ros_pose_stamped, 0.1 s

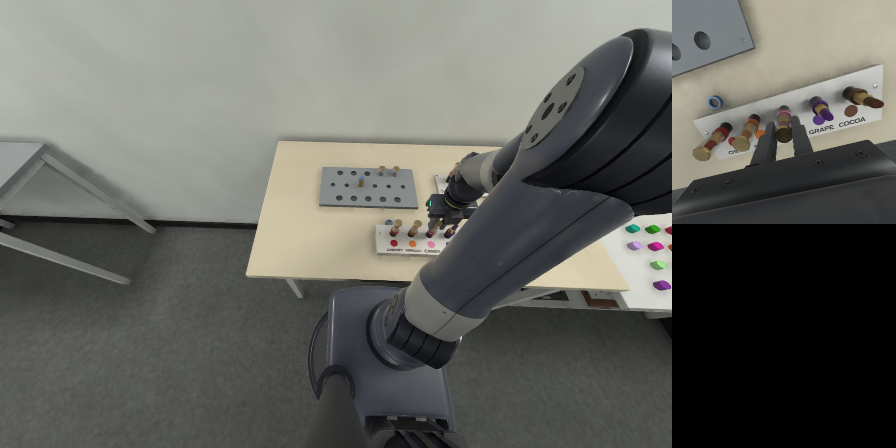R 350 -132 86, 0 0 -100, 0 -100 0, 22. Base. Camera 7 156 664, 50 2 -87, 4 -100 0
pose: {position: {x: 0.3498, y: -0.1317, z: 0.0855}, orientation: {x: 1.000, y: 0.001, z: -0.002, w: 0.001}}
gripper: {position: 0.0217}
base: {forward: 0.0000, left: 0.0000, turn_left: 0.000}

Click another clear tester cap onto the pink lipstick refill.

pose: {position: {x: 0.3501, y: -0.1315, z: 0.0813}, orientation: {x: 1.000, y: 0.001, z: -0.002, w: 0.001}}
gripper: {position: 0.0000}
base: {forward: 0.0000, left: -0.0002, turn_left: 0.000}
